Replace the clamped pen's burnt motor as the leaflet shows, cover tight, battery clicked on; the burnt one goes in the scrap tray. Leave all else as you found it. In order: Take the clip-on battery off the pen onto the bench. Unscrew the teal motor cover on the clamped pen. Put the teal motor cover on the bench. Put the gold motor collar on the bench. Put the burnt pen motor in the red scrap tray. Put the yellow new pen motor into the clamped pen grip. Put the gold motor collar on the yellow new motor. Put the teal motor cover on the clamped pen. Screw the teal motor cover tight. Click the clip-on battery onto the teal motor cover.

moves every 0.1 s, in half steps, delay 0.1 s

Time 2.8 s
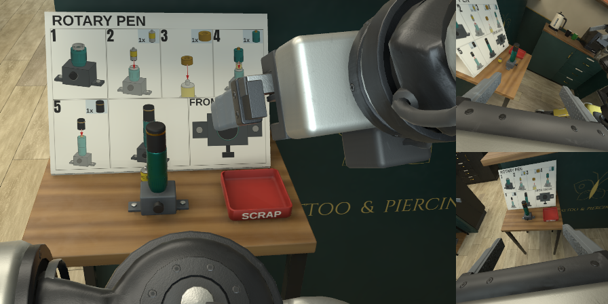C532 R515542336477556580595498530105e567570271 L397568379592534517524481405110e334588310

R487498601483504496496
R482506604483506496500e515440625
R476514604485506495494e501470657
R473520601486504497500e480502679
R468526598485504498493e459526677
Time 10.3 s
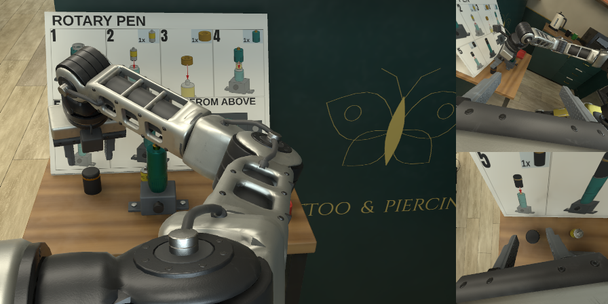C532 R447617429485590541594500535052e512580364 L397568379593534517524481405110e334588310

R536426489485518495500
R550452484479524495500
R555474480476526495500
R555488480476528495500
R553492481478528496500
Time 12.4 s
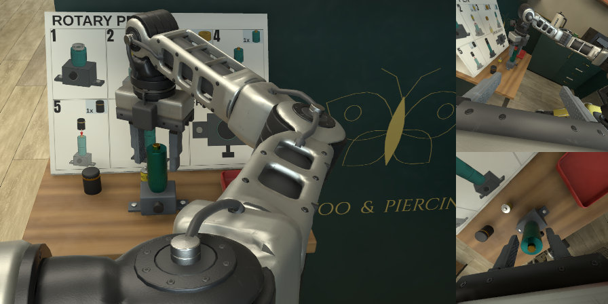C532 R477614418500600500595500467037e522570363 L397568379593534517524481405110e334588310

R500500500500500500490
R500500500500500500490
R500500500500500500490
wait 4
R500500500500456500500
R500500500500412500500
R500500500500398500500
R500500500500398500500
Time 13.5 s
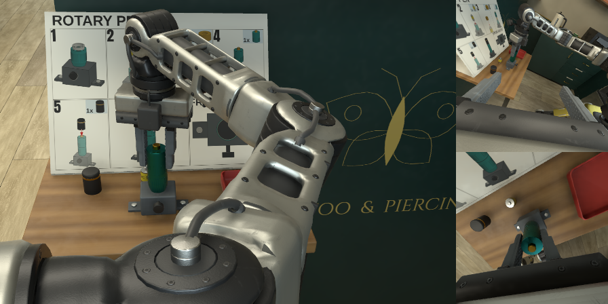C532 R477614418500600500600500499032e522569364 L397568379593534517524481405110e334588310

R500500500500398500500
R500500500500398500500
R500500500501396501500
R499500499501396501500
R499500499500398500500
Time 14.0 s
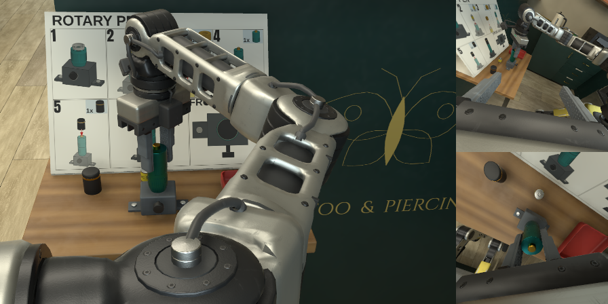C532 R477614418500600500556500583032e523568364 L397568379593534517524481405110e334588310

R499500499500398500500
R499500499500398500500
R499500499500396500500
R499500499500396500500
R499500499500398500500
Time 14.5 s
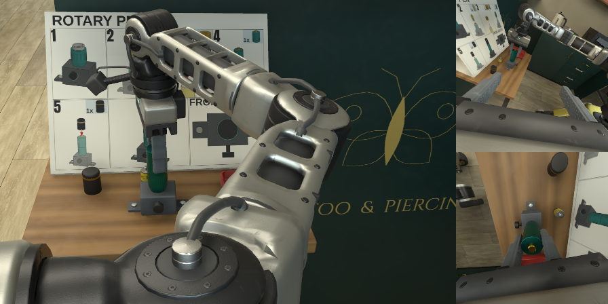C532 R477614418500600500462500593032e523566364 L397568379592534517524481405110e334588310

R499500499500398500500
R499500499500396500500
R499500499500396500500
R499500499500398500500
R499500499500398500500
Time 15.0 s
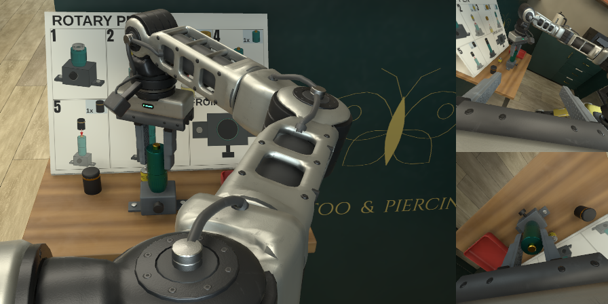C532 R477614418500600500402500520032e523565364 L397568379592534517524481405110e334588310

R499500499500404500511
R499502499500440500500
hold
R501500499
R501500499500508500500
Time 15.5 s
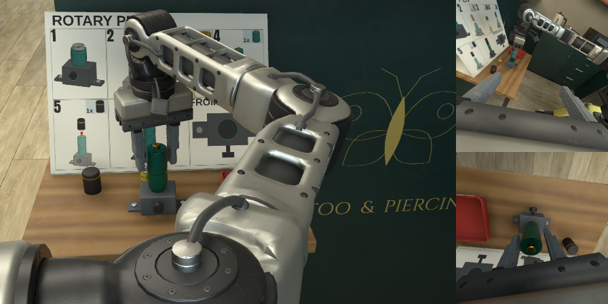C532 R477614418500600500410500456043e523565364 L397568379593534517524481405110e334588310

R500500500500546500500
R500500500500584500500
R500500500500602500500
R500500500500606500500
R500500500500606500500
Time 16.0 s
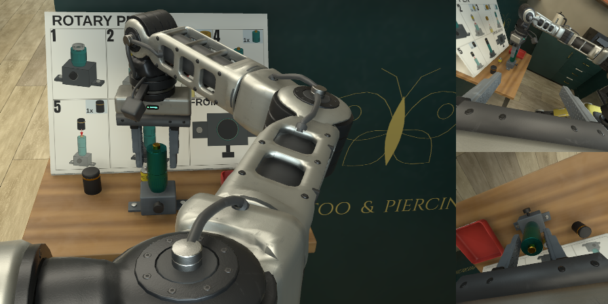C532 R477614418500600500400500508043e524565364 L397568379593534517524481405110e334588310

R500500500500606500500
R500500500500606500500
R500500500500606500500
R500500500500606500500
R500500500501606501500
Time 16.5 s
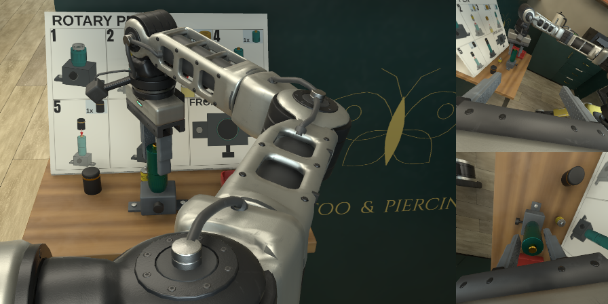C532 R477614418500600500455500589043e523566364 L397568379593534517524481405110e334588310

R500500500501606501500
R501500501500606500500
R500500500500606500500
R500500500500604500500
R500500500500604500500
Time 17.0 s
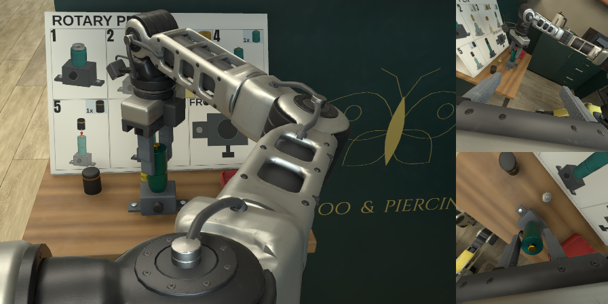C532 R477614418500600500552500586043e523568363 L397568379593534517524481405110e334588310

R500500500500606500500
R500500500500606500500
R500500500499606501500
R500500500499606501500
R499500501500606500500
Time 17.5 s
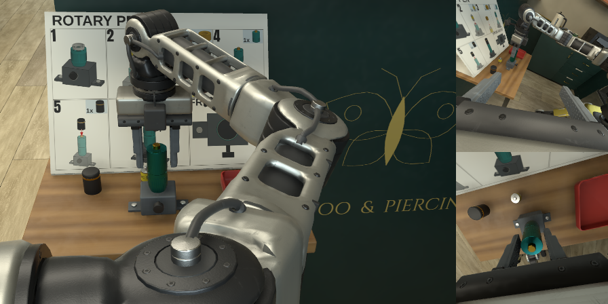C532 R477614418500600500600500502043e523569363 L397568379593534517524481405110e334588310

R499500501500606500500
R500500500499606499500
R499500499499606499500
R499500499500604500500
R500500500500604500500
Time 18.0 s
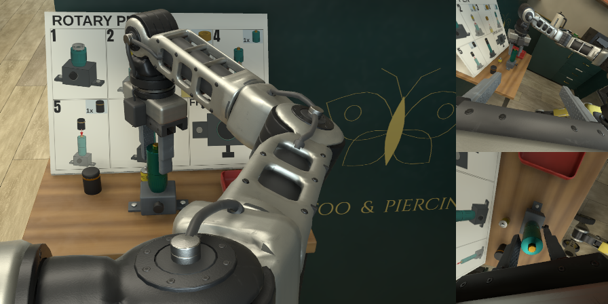C532 R477614418500600500554500416043e522571363 L397568379593534517524481405110e334588310

R501500501500606500500
R500500500500606500500
R501500499500598500500
R501500499500562500500
R500500500
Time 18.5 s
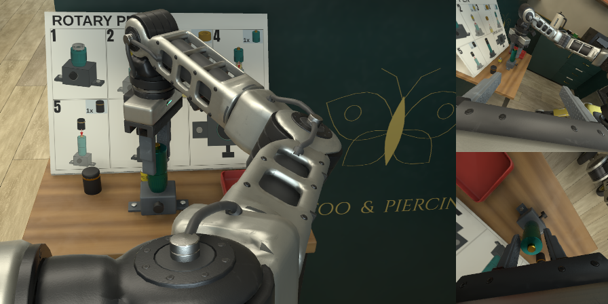C532 R477614418500600500460500408043e522573363 L397568379593534517524481405110e334588310

hold
R500500500500500500460
R500500500500500500460
R499500499499498501468
hold
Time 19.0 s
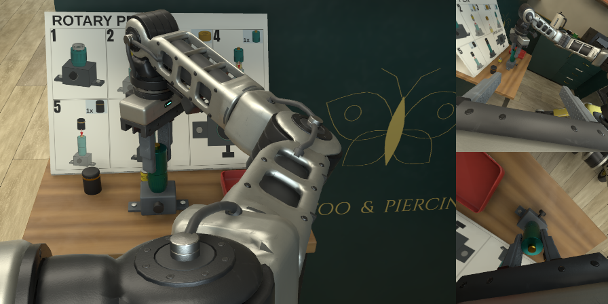C532 R477614418500600500451500413032e521573363 L397568379592534517524481405110e334588310

hold
hold
R499500499500456500500
R499500499500410500500
R499500499500394500500
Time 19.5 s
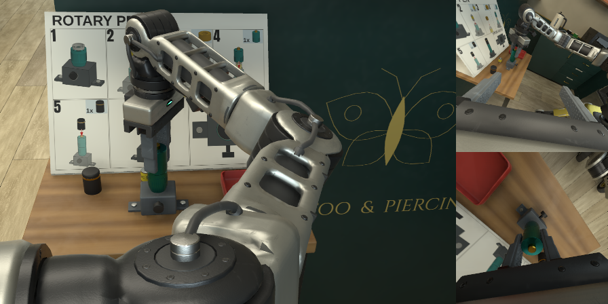C532 R477614418500600500473500404032e522573363 L397568379592534517524481405110e334588310

R499500499500394500500
R499500499500394500500
R499500499500392500500
R499500499500392500500
R499500499500392500500
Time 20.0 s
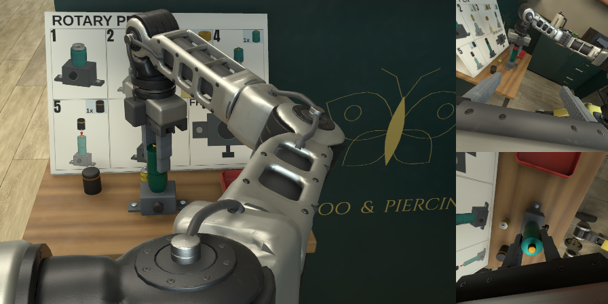C532 R477614418500600500567500426032e522571363 L397568379592534517524481405110e334588310

R499500499500392500500
R499500499500392500500
R499500499500392500500
R499500499500394500500
R499500499500394500500
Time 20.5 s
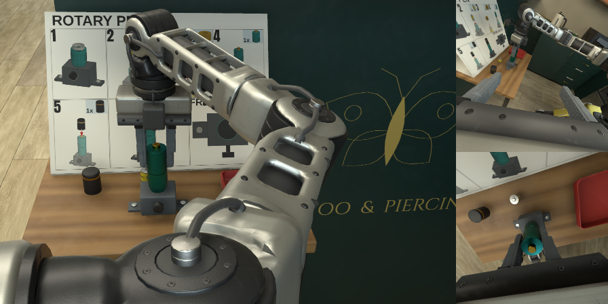C532 R477614418500600500598500518032e522569364 L397568379592534517524481405110e334588310

R499500499501392501500
R499500499501392501500
R500500497500392500500
R500500497500392500500
R499502499500392500500
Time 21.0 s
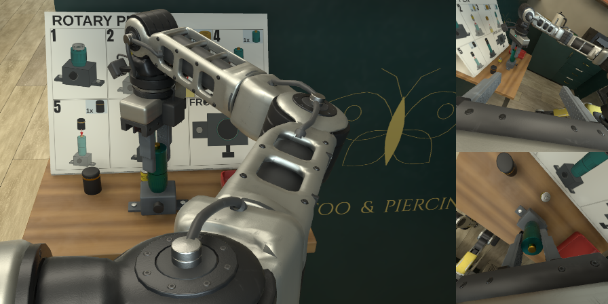C532 R477613418500600500537500593032e523567364 L397568379593534517524481405110e334588310

R500502500500394500500
R500502500500394500500
R500502500500392500500
R500502500500394500500
R500502500500394500500
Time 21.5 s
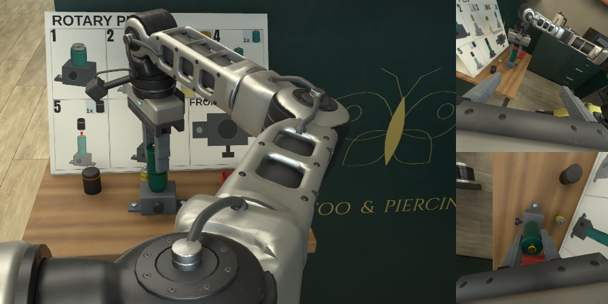C532 R477613418500600500440500580032e523566364 L397568379593534517524481405110e334588310

R500502500500394500500
R500502500500394500500
R500502500500394500500
R500502500500394500500
R500502500500402500511
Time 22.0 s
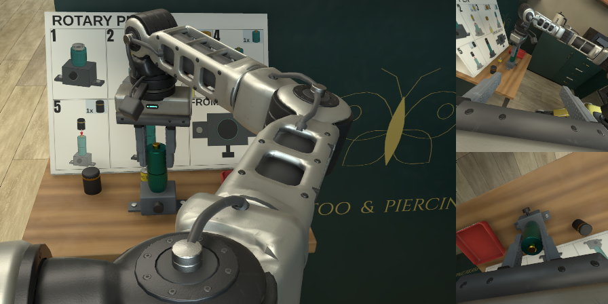C532 R477613418500600500400500492032e524565364 L397568379593534517524481405110e334588310

R500502500500440500500
R500502500500480500500
hold
R500498500500508500500
R500498500500544500500
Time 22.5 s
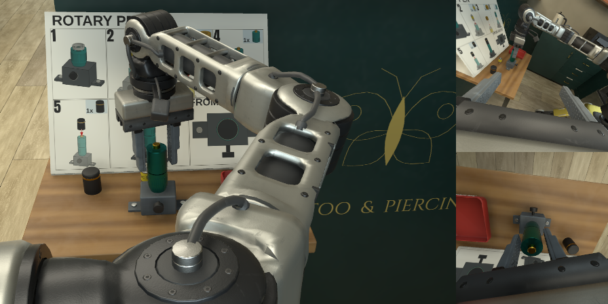C532 R477614418500600500410500457043e524564364 L397568379593534517524481405110e334588310

R500500500500584500500
R500500500500602500500
R500500500500606500500
R500500500500606500500
R500500500500606500500
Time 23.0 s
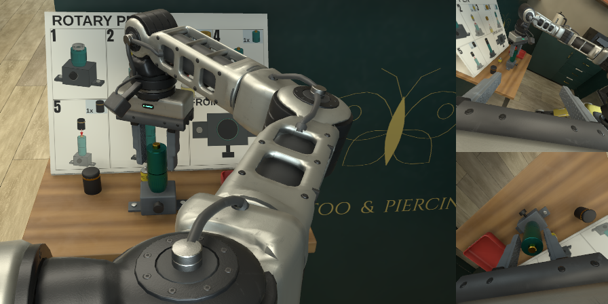C532 R477614418500600500407500538043e524565364 L397568379593534517524481405110e334588310

R500500500500606500500
R500500500500606500500
R500500500500606500500
R500500500500606500500
R500500500500606500500
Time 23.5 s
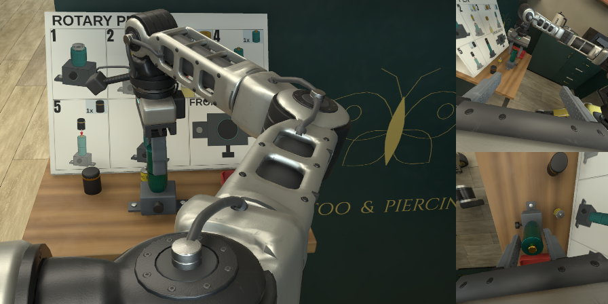C532 R477614418500600500483500599043e523566364 L397568379593534517524481405110e334588310

R500500500500606500500
R500502500500606500500
R500502500500606500500
R500500500500606500500
R500498500500604500500
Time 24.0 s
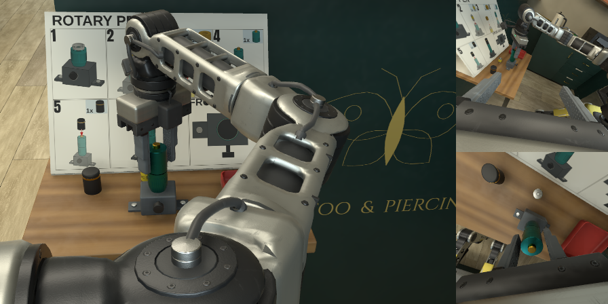C532 R477614418500600499575501566043e523568364 L397568379593534517524481405110e334588310

R500500500500604500500
R500500500500606500500
R499500499500606500500
R499500499500606500500
R500500500500606500500
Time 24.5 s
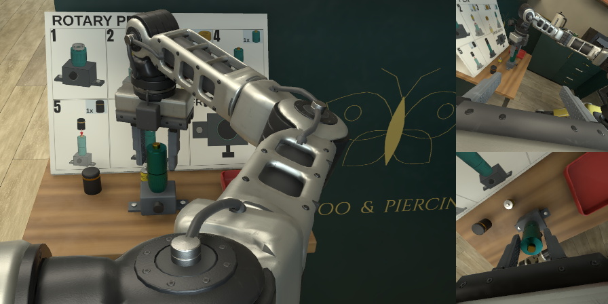C532 R477614418499600500596501472043e523569363 L397568379593534517524481405110e334588310

R499500501499606499500
R500500500499606499500
R500500500500606500500
R500500500500606500500
R500500500500604500500
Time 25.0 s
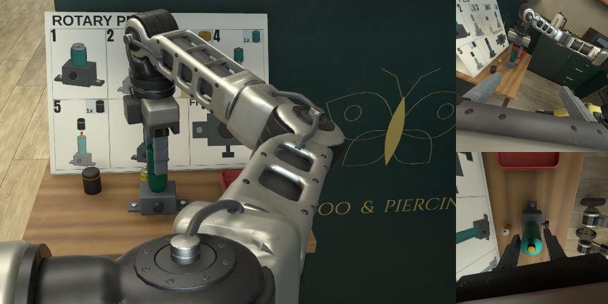C532 R477614418500600500527500404043e522571363 L397568379592534517524481405110e334588310

R500500500500606500500
R500500500500598500500
R500500500500560500500
R500500500500522500500
hold
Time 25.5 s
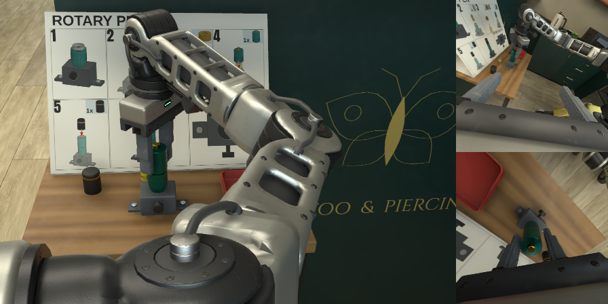C532 R477614418500600500452500412043e522573363 L397568379593534517524481405110e334588310

R500500500500498500460
R500500500500498500460
R499500499499500501468
hold
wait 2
R499500499500454500500
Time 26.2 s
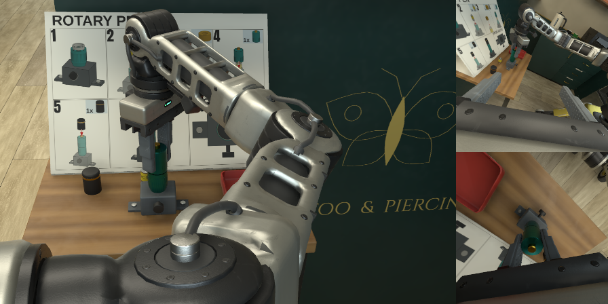C532 R477614418500600500451500413032e522573363 L397568379592534517524481405110e334588310

R499500499500408500500
R499500499500394500500
R499500499500394500500
R500500500500394500500
R500500500500392500500
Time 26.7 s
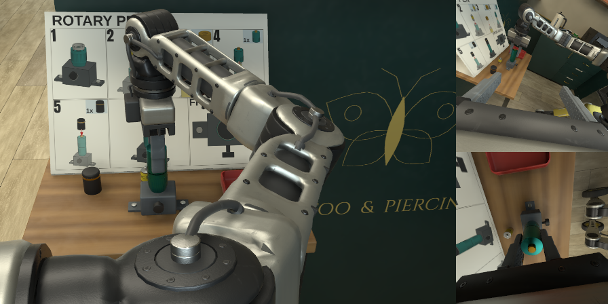C532 R477613418500600500532500405032e522571363 L397568379592534517524481405110e334588310

R500502500500392500500
R500502500500394500500
R500502500500394500500
R500502500500394500500
R500502500500394500500
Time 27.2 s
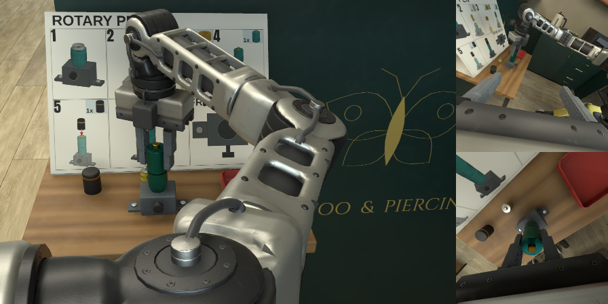C532 R477613418500600500598500478032e522569364 L397568379593534517524481405110e334588310

R500502500500394500500
R500502500500394500500
R500502500501396501500
R499502499501396501500
R499502499500394500500
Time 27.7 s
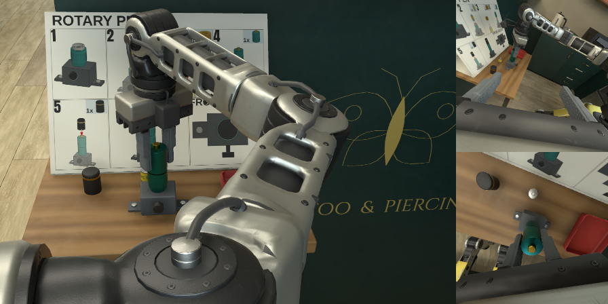C532 R477613418500600500571500571032e523567364 L397568379593534517524481405110e334588310

R499502499500392500500
R499502499500394500500
R499502499500394500500
R499502499500394500500
R499502499500394500500
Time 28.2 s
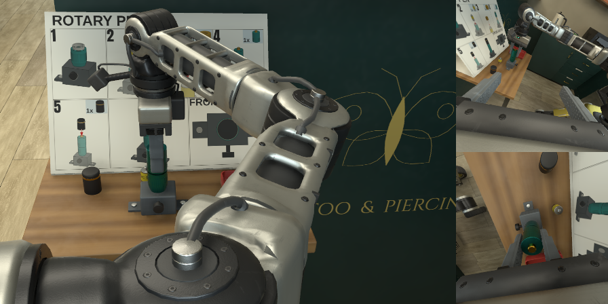C532 R477613418500600500477500597032e523566364 L397568379592534517524481405110e334588310

R499502499500394500500
R499502499500394500500
R499502499500394500500
R499502499500394500500
R499502499500394500500
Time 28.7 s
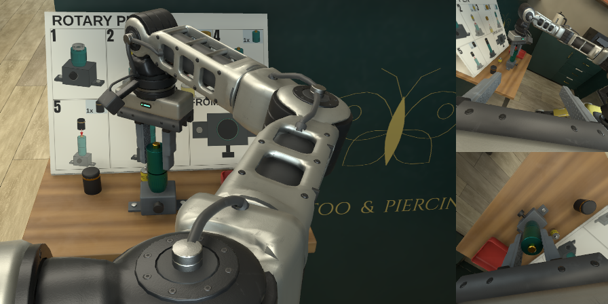C532 R477613418500600500405500532032e523565364 L397568379592534517524481405110e334588310

R499502499500394500500
R499502499500400500511
R499502499500438500500
R500500500500486500500
R501500501500542500500
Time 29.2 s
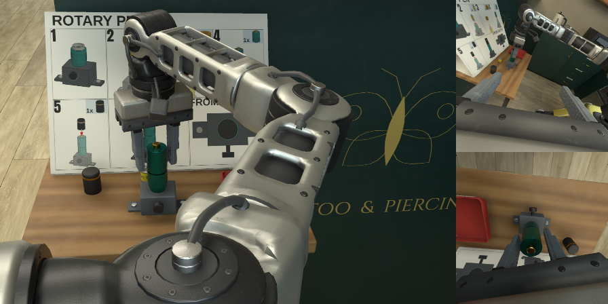C532 R477614418500600500410500457043e524564364 L397568379593534517524481405110e334588310

R500500500500586500500
R500500500500604500500
R500500500500606500500
R500500500500606500500
R500500500500606500500
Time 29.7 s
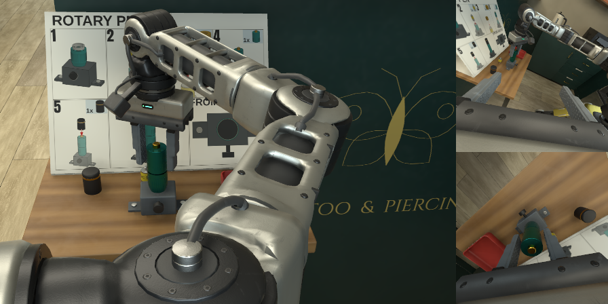C532 R477614418500600500407500538043e523565364 L397568379593534517524481405110e334588310

R500500500500606500500
R500500500500606500500
R500500500500606500500
R500500500500606500500
R500500500500606500500
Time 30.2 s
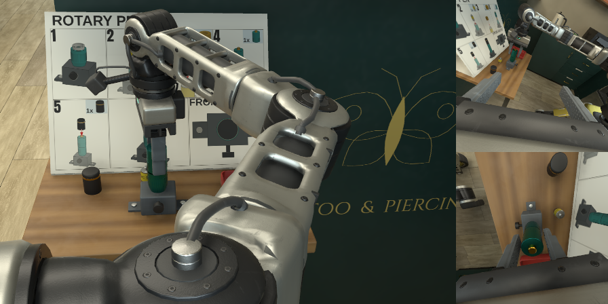C532 R477614418500600500483500599043e523566364 L397568379593534517524481405110e334588310

R500500500500604500500
R500500500500604500500
R500500500500606500500
R500500500500606500500
R500500500500606500500
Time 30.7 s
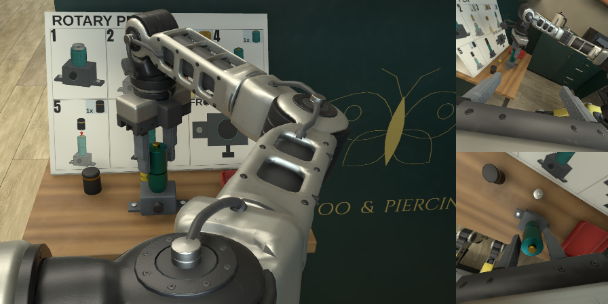C532 R477614418500600500575501566043e523567364 L397568379593534517524481405110e334588310

R500500500500606500500
R500500500500606500500
R500500500500606500500
R500500500499606499500
R500500500499606499500
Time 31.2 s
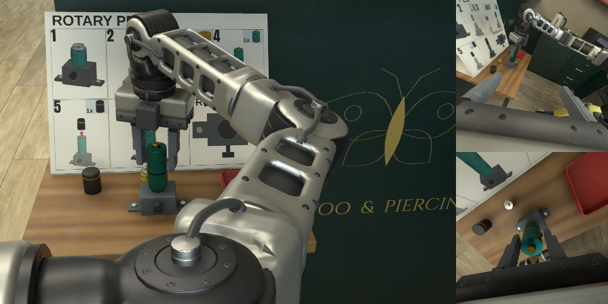C532 R477614418500600500596500472043e523569363 L397568379593534517524481405110e334588310

R500500500500606500500
R500500500500604500500
R500500500500604500500
R499500499500606500500
R500502500500606500500e494516500
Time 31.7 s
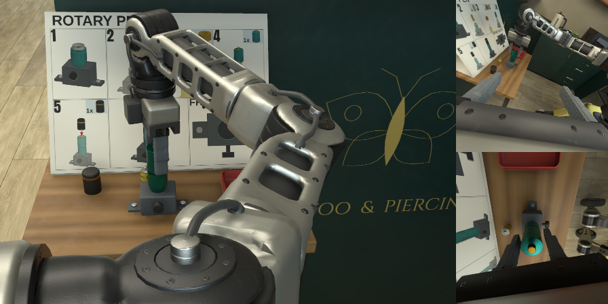C532 R477613418500600500527500404043e522570363 L397568379593534517524481405110e334588310

R500500500500606500500
R500500500500598500500
R500500500500560500500
R500500500499522501500
hold
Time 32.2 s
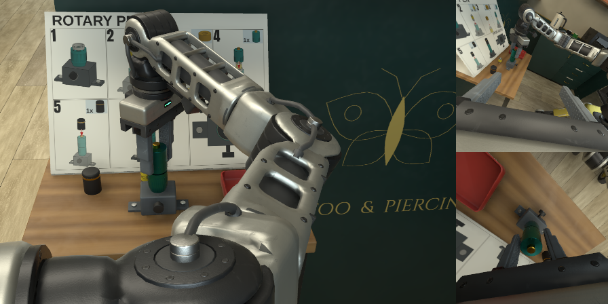C532 R477614418500600500452500412043e521573363 L397568379593534517524481405110e334588310

R500500500500498500460
R500500500500498500460
R500500500500500500467
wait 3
R499496499
R499492499500492500500
